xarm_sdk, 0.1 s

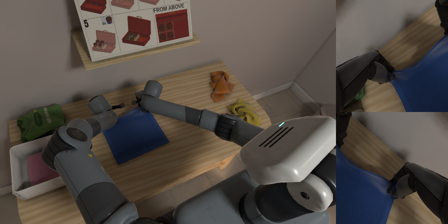R 691 -54 822, -17 1 -99, 99 -1 -17, 0, tips 17 37 124, 24 51 125, 6 51 126, -13 48 121. L 698 140 824, -17 0 -99, -99 1 17, 0, tips 15 -45 123, 24 -54 126, 6 -54 127, -13 -47 121. Base. Camera 66 227 1757, 48 -34 -81, -46 -88 10
right.set_servo_cartesian([691.4, -53.9, 822.3, -170.2, -0.3, 89.2])
right.set_gripper_position(0)
right.move_thumb(16.8, 37.0, 124.3)
right.move_index(23.8, 50.5, 125.0)
right.move_middle(5.6, 51.1, 126.3)
right.move_ring(-12.6, 47.9, 121.3)
left.set_servo_cartesian([697.7, 140.0, 823.9, 170.4, -0.3, -90.8])
left.set_gripper_position(0)
left.move_thumb(15.1, -45.0, 123.1)
left.move_index(24.1, -54.1, 126.0)
left.move_middle(5.6, -53.7, 126.6)
left.move_ring(-12.6, -47.2, 121.2)
base.move(0.0, 0.0, 0.0)

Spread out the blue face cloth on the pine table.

right.set_servo_cartesian([704.6, -53.9, 812.0, -170.3, -0.3, 89.2])
right.move_thumb(22.5, 75.8, 103.7)
right.move_index(21.9, 26.8, 113.3)
right.move_middle(5.6, 37.3, 118.5)
right.move_ring(-12.2, 48.7, 121.3)
left.set_servo_cartesian([711.8, 140.5, 813.6, 170.4, -0.3, -90.8])
left.move_thumb(22.5, -80.2, 102.9)
left.move_index(22.0, -28.1, 113.5)
left.move_middle(5.6, -39.7, 118.7)
left.move_ring(-13.1, -47.0, 121.2)
